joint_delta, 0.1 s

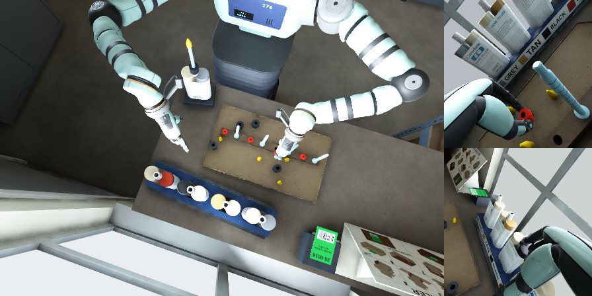R joints 89 56 -55 92 112 -78 52, 567 -85 311, -13 21 -97, 86 51 0, 61, tips 13 -11 103, 13 89 104, 5 37 63. L joints 79 77 -90 125 56 -63 100, 478 230 91, 0 0 -100, -100 10 0, 7, tips 13 -25 104, 13 -53 105, 5 -37 57. Torso joints 229. Base. Camera 721 90 1061, -20 -7 -98, -31 95 0

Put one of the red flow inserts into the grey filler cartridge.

R501501500501501499501499t500500500i500500500m500500500 L564481510441600477475493t501489497i502510497m500500498 B500500500
